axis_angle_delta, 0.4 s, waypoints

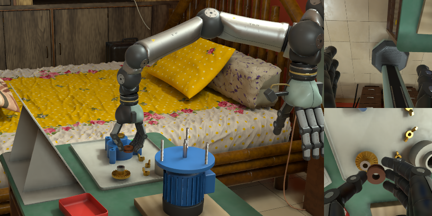R 645 -398 114, -1 -1 -100, -100 3 1, 26, tips 0 -26 145, 23 15 146, 0 18 148, -23 15 146. L 448 212 339, 0 0 -100, 0 -100 0, 126, tips 0 76 145, 23 -74 147, 0 -74 147, -23 -74 147. Base. Camera 1162 1165 781, -36 -88 -31, -93 37 2

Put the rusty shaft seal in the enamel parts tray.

right position: 1.3 -5.6 -7.0; rotation: -0.08 -0.12 0.99 3.3; gripper: 1.1; thumb: 0.0 0.2 0.0; index: 0.0 0.0 0.0; middle: 0.0 -0.4 -0.2; ring: 0.0 0.0 0.0
left position: 0.0 0.0 0.0; rotation: -0.64 0.76 0.10 0.1
base: 0.0 0.0 0.0
